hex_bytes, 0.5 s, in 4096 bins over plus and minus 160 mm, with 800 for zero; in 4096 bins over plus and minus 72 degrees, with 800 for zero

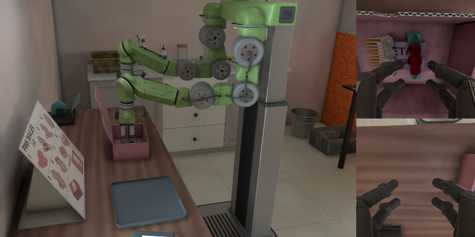R -245 525 1623, -3 100 -1, 25 0 -97, 55, tips 18 -36 146, 18 35 147, -18 36 146, -18 -35 147. L -212 623 1334, -4 100 0, 20 0 -98, 37, tips 19 26 146, 18 -27 147, -18 -26 146, -18 26 147. Base. Camera 1475, 1 36 93, 100 -2 0

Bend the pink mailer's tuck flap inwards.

8047FF7FE8008008008FB800800800800800800800800800800800800A8C87B32D7FF6B780090580084D8008007B27FC8007AD80080084F7F5800800800
